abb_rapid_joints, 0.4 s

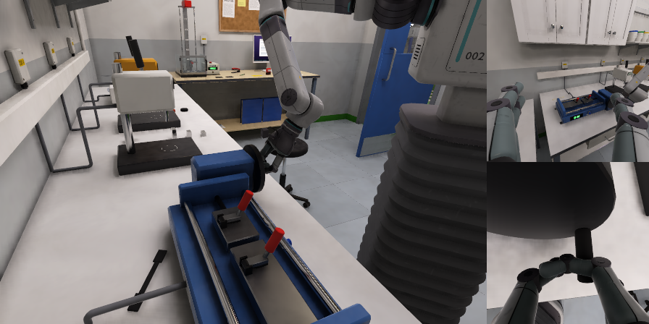R joints 40 103 -93 130 -157 58 16, 189 -533 926, 23 -44 -87, -70 -70 17, 0, tips 0 6 132, 12 -20 105, -12 20 148. L joints 12 38 -5 123 -79 52 -135, 440 97 1350, 38 -92 -7, -93 -38 -4, 126, tips 0 75 145, 12 -74 147, -12 -74 147. Torso joints 426. Camera 888 -317 1316, -83 -33 -44, -38 92 3
T_ROB_R: MoveAbsJ [40.3,102.8,-93.1,130.4,-157.0,58.1,15.5], vmax, fine, tool0;
T_ROB_R: g_MoveTo 0.0;
T_ROB_R: Set_thumb [0.0,6.2,131.6];
T_ROB_R: Set_index [11.5,-19.7,104.6];
T_ROB_R: Set_middle [-11.5,19.9,148.2];
T_ROB_L: MoveAbsJ [12.2,38.5,-5.4,122.7,-78.8,52.5,-134.8], vmax, fine, tool0;
T_ROB_L: g_MoveTo 126.1;
T_ROB_L: Set_thumb [0.0,75.2,145.4];
T_ROB_L: Set_index [11.5,-74.1,146.5];
T_ROB_L: Set_middle [-11.5,-74.1,146.5];
Set_torso [425.8];

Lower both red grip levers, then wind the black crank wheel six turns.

T_ROB_R: MoveAbsJ [42.0,87.7,-90.6,125.3,-154.5,68.7,17.0], vmax, fine, tool0;
T_ROB_R: Set_thumb [0.0,17.6,123.4];
T_ROB_R: Set_index [11.5,-22.7,107.1];
T_ROB_R: Set_middle [-11.5,9.2,145.3];
T_ROB_L: MoveAbsJ [12.0,38.5,-5.1,122.5,-78.5,52.6,-135.1], vmax, fine, tool0;
